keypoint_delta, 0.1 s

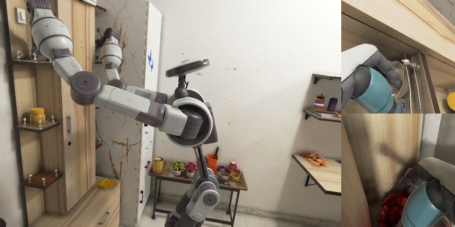R -635 53 1696, -46 83 -32, -68 -9 73, 92, tips 23 2 154, 29 114 155, 6 116 154. L -696 53 1173, -42 91 -6, 15 0 -99, 22, tips 22 -37 153, 29 -79 155, 6 -79 155. Base. Camera 1629, 2 26 97, 100 -8 0

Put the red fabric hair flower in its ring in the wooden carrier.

R501502502507501492491499508t495494498i501506499m498502500 L499501501t500500500i500501499m500501500 B500500500
